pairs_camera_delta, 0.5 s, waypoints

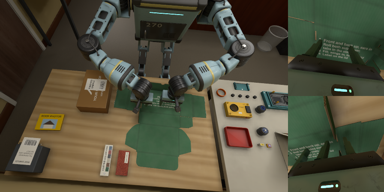R -14 45 851, -3 38 93, -99 -12 2, 43. L 143 51 858, -5 47 88, -99 -13 1, 85. Base. Camera 805, 5 -47 -88

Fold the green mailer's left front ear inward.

R: position x=-9 y=+61 z=-21 rotation rx=+8.3 ry=+0.7 rz=-0.5 grip=+6 | L: position x=+81 y=-96 z=-23 rotation rx=+0.1 ry=-0.7 rz=-0.8 grip=-83 | base forward=+0 left=+0 turn_left=+0.0
